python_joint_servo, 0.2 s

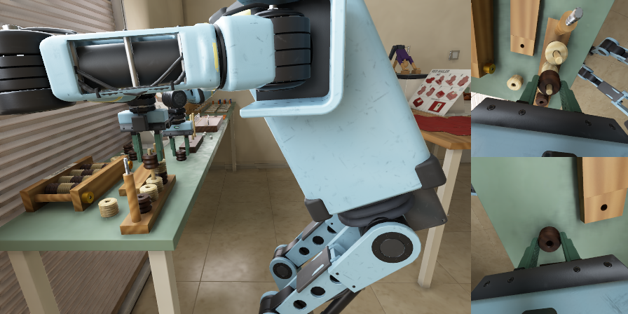R joints 115 38 -105 99 85 -74 -47, 509 -194 810, 0 -1 -100, 95 32 0, 41. L joints 115 35 -90 119 -93 90 12, 417 117 901, 0 0 -100, -95 -31 0, 41. Torso joints 398. Base. Camera -5 670 1109, 30 -90 -32, -95 -30 -5
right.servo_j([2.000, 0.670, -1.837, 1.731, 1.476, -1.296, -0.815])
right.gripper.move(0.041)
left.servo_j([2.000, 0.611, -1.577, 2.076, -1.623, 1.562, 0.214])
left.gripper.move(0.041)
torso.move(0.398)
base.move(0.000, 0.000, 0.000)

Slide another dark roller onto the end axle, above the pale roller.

right.gripper.move(0.029)
left.servo_j([1.952, 0.610, -1.608, 2.070, -1.687, 1.529, 0.212])
left.gripper.move(0.029)
